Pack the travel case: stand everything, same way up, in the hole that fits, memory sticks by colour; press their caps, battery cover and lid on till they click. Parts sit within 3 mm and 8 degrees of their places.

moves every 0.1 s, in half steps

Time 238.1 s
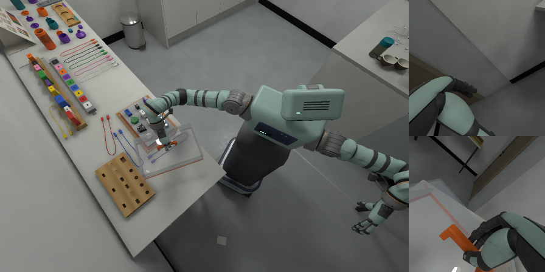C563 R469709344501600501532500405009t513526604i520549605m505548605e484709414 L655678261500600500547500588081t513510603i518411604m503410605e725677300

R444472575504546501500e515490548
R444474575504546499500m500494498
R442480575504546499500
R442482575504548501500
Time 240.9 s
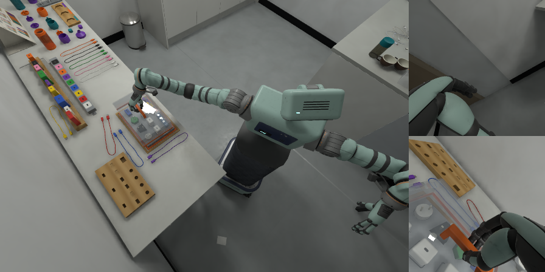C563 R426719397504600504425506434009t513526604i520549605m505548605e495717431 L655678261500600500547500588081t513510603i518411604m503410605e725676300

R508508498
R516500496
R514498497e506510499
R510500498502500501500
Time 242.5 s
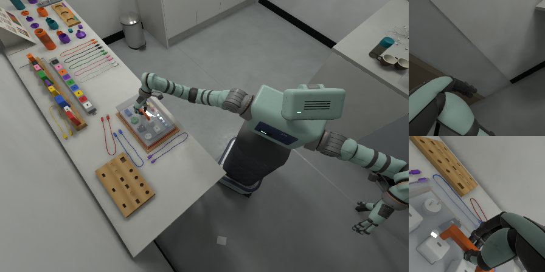C563 R430726398498600503425501434007t513528604i520547604m505547604e500726431 L656678261500600500547500588081t513510603i518411604m503410605e725676300

R495514503i495476487
R493520504
R493524506t509546464i495476486
R491526506
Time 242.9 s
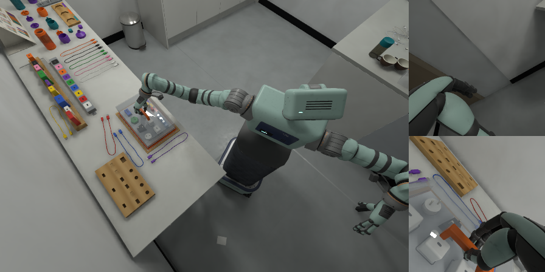C563 R430726398498600503425500434007t513528604i520547605m505547604e501727430 L657679261500600500547500588081t513510603i518411604m503410605e725676300

hold
R491528506
R489528507
R489530507
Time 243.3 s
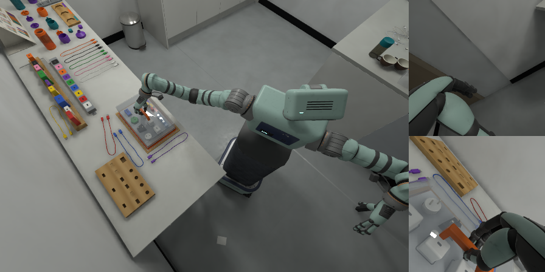C563 R430727398498600503425500433007t513527604i520546604m505546604e500727430 L657679261500600500547500588081t513510603i518411604m503410605e725676300

hold
hold
R497506503t506540476i496482491m499481489
R502504501t501515495i498494498m500493497
R503506503t500499500i501500500m500500499
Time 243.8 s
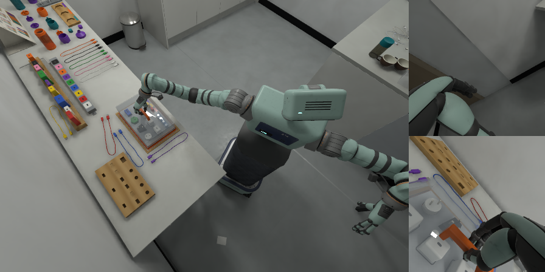C563 R430726398498600503425501434008t513526604i519547604m505547604e501726431 L655678261500600500547500588081t513510603i518411604m503410605e725676300

R503504505i501501500m500501500
R505502505t500499500i501502500m500502500
R505494505t500498500i500502500m500502500
R503476505t500495500i500505500m500505500
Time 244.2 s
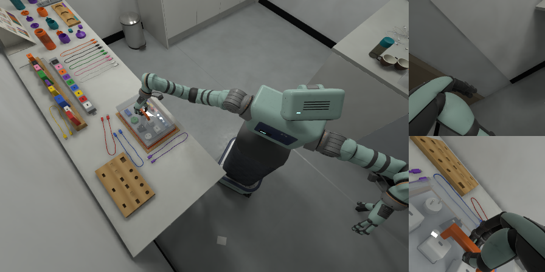C563 R430727398499600503425501434013t513524604i521550605m505550605e501726431 L655678261500600500547500588081t513510603i518411604m503410605e725676300

R503454503t500494500i500510500m500510500
R502432501i499510500m500510500e480456511
R502418501t500498500i499505500m500506500e476446510
R502426501m500501500
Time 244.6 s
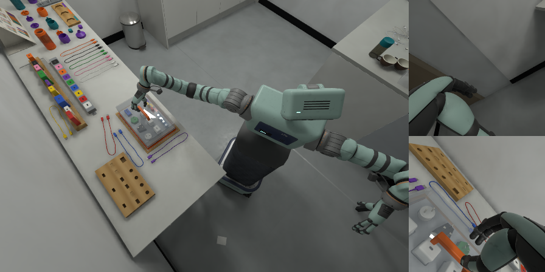C563 R430713398499600503425501434028t513519604i520560605m505560605e497717434 L656678261500600500547500588081t513510603i518411604m503410605e725676300

R502440500
R502464500
Rm500500501
hold
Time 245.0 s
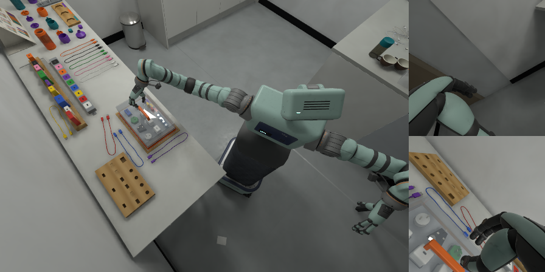C563 R430705398499600503425501434028t513519604i520559605m505559605e495710436 L656678261500600500547500588081t513510603i518411604m503410605e725676300

R500498502
hold
hold
hold
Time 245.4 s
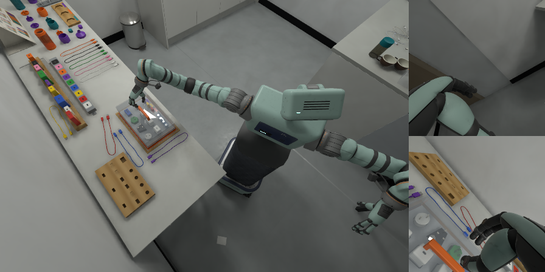C563 R430706398499600503425501434028t513519604i520559605m505560606e495710436 L655678261500600500547500588081t513510603i518411604m503410605e725676300

hold
hold
hold
hold
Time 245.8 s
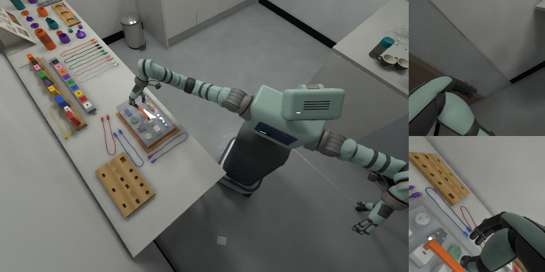C563 R430706398499600503425501434028t513519604i520559605m505560606e495710436 L655678261500600500547500588081t513510603i518411604m503410605e725676300

done
